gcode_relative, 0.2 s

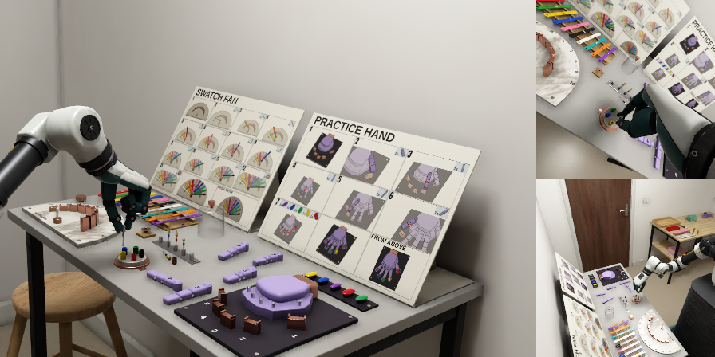R 414 -307 82, 0 0 -100, 100 7 0, 0, tips 15 38 124, 16 56 125, 7 44 71, -10 41 62, -22 40 56. Base. Camera -200 -1371 509, 65 71 -26, 75 -66 5

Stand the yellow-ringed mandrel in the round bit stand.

G91 G1 X-3.4 Y2.0 Z-1.9
